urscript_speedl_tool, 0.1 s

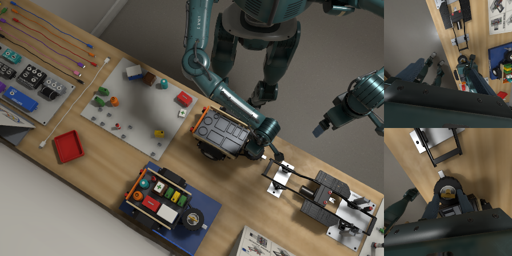R 229 1215 333, 0 100 1, -66 0 -75, 43. L 394 903 316, 0 100 0, -89 0 -46, 110. Base. Camera 2172, 0 95 32, 100 0 0

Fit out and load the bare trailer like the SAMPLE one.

speedl(in_tool([0.001, -0.006, -0.006, -0.02, 0.01, -2.31]), a=5) # right
rq_move(156) # right
speedl(in_tool([0.000, 0.000, 0.000, 0.00, 0.00, 0.00]), a=5) # left
rq_move(0) # left
set_base([0.000, 0.000, 0.00])
